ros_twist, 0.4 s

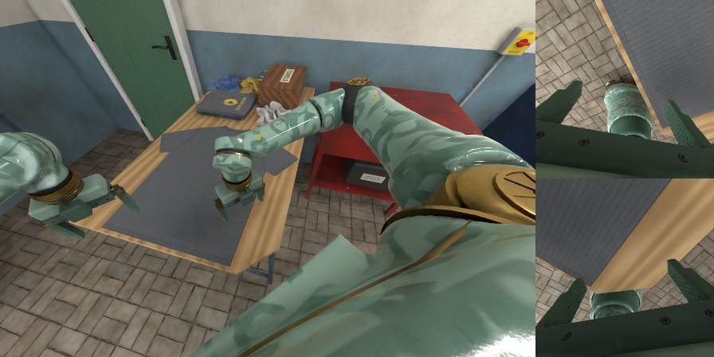R 385 -145 940, 0 0 -100, 0 -100 0, 110. L 506 159 1004, 0 0 -100, 0 -100 0, 110. Base. Head -35 50. Camera 117 -45 1404, 53 -37 -77, -57 -82 0

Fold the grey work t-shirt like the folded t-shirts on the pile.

right_twist: {linear: {x: 0.000, y: 0.000, z: 0.000}, angular: {x: 0.00, y: 0.00, z: 0.00}}
right_gripper: {position: 0.110}
left_twist: {linear: {x: 0.000, y: 0.000, z: 0.000}, angular: {x: 0.00, y: 0.00, z: 0.00}}
left_gripper: {position: 0.110}
cmd_vel: {linear: {x: 0.004, y: -0.179}, angular: {z: 0.266}}
head: {pan: 0.00, tilt: 0.00}
